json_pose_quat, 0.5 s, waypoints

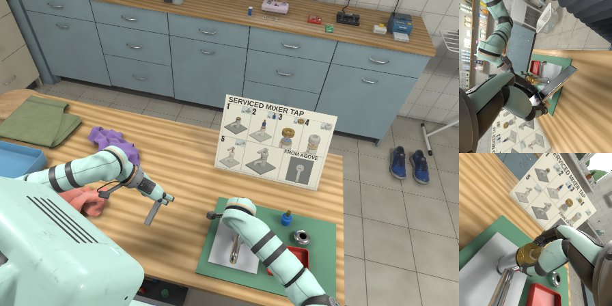R 473 -169 138, 0 -1 -100, 99 -13 0, 42, tips 14 12 105, 17 66 106, 3 67 105. L 432 70 212, 41 -10 -91, 24 97 0, 19, tips 12 -22 104, 17 -53 106, 3 -54 105. Base. Camera -51 -203 1001, 67 11 -74, 23 -97 6
{"right": {"position": [0.473, -0.169, 0.138], "rotation": [0.003, 0.752, 0.659, -0.003], "gripper": 0.042, "thumb": [0.014, 0.012, 0.105], "index": [0.017, 0.066, 0.106], "middle": [0.003, 0.067, 0.105]}, "left": {"position": [0.432, 0.070, 0.212], "rotation": [0.213, 0.119, 0.969, -0.027], "gripper": 0.019, "thumb": [0.012, -0.022, 0.104], "index": [0.017, -0.053, 0.106], "middle": [0.003, -0.054, 0.105]}, "base": [0.000, 0.000, 0.000]}

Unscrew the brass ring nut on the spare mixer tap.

{"right": {"position": [0.472, -0.171, 0.137], "rotation": [0.000, 0.306, 0.952, -0.001], "gripper": 0.027, "thumb": [0.014, 0.033, 0.100], "index": [0.017, 0.054, 0.104], "middle": [0.004, 0.061, 0.104]}, "left": {"position": [0.432, 0.069, 0.212], "gripper": 0.004, "thumb": [0.019, -0.062, 0.082], "index": [0.016, -0.025, 0.091], "middle": [0.004, -0.039, 0.099]}, "base": [0.000, 0.000, -0.001]}
